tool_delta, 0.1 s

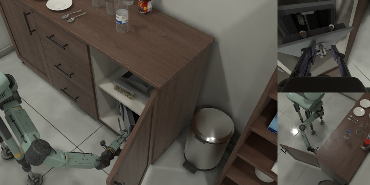R -65 1504 955, 42 33 84, -32 93 -21, 43. Camera 1749, 2 75 66, 100 -2 0

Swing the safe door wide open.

R544491488494506501500
